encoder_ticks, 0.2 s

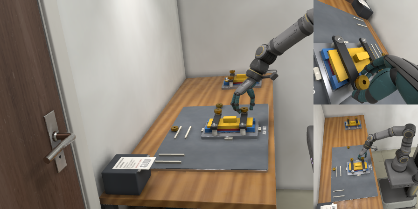R joints 1 -7 -26 131 41 40 -81, 395 -73 835, -2 0 -100, 90 43 -2, 35, tips 13 15 104, 20 63 106, 6 63 105. Torso joints 389. Base. Camera 285 1287 1338, 30 -90 -31, -95 -27 -14
2054,1974,1752,3535,2517,2502,1126,35,13,15,104,20,63,106,6,63,105,389,0,0,2048

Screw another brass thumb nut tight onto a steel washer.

2062,2142,1702,3367,2560,2814,740,35,13,15,105,20,64,106,6,63,105,389,0,0,2048
